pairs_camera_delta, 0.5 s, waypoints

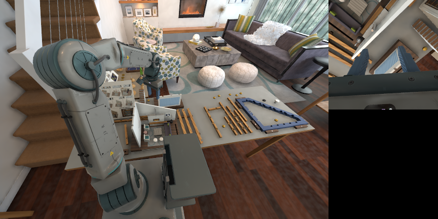R -66 -91 695, 0 66 75, -80 -45 39, 56. Base. Head -97 49. Camera 741, 0 -66 -75

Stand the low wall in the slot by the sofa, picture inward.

position x=+81 y=-52 z=+99 rotation rx=+0.0 ry=+21.7 rz=+24.6 | base forward=+0 left=+0 turn_left=+0.0 | head pan=+0.8 tilt=+0.1
